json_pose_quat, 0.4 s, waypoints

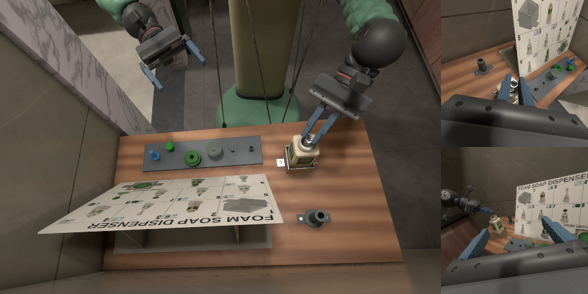R 391 -185 229, 74 66 -7, 67 -75 -1, 110. L 512 124 182, 65 -45 -61, -57 -82 0, 16. Camera 752 8 690, -36 -15 -92, -12 99 -12
{"right": {"position": [0.391, -0.185, 0.229], "rotation": [0.246, -0.684, -0.257, -0.636], "gripper": 0.110}, "left": {"position": [0.512, 0.124, 0.182], "rotation": [0.133, 0.856, -0.268, 0.422], "gripper": 0.016}}

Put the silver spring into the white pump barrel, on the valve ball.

{"right": {"position": [0.391, -0.184, 0.229], "rotation": [0.245, -0.684, -0.258, -0.636]}, "left": {"position": [0.513, 0.124, 0.166], "gripper": 0.014}}
